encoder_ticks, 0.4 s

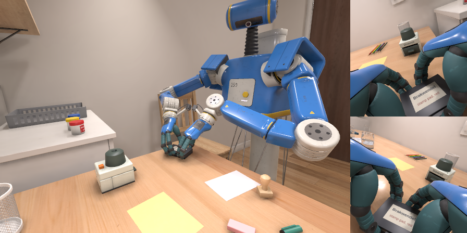R joints 53 46 -63 109 -126 43 -124, 527 35 768, -16 43 -89, 89 46 7, 64, tips 15 8 124, 21 87 125, 4 86 125. L joints 35 39 -50 127 11 -95 100, 512 71 767, 21 -29 -93, -89 -46 -6, 59, tips 16 -9 124, 21 -83 125, 4 -84 125. Torso joints 474. Camera 845 603 1052, -47 -85 -22, -87 49 -5
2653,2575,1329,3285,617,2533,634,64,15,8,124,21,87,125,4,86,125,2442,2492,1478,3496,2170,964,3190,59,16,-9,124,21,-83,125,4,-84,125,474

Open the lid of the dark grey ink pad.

2684,2569,1321,3263,683,2565,617,49,16,33,122,21,69,124,4,76,124,2439,2492,1473,3493,2163,968,3191,44,17,-36,120,20,-66,123,4,-74,124,473
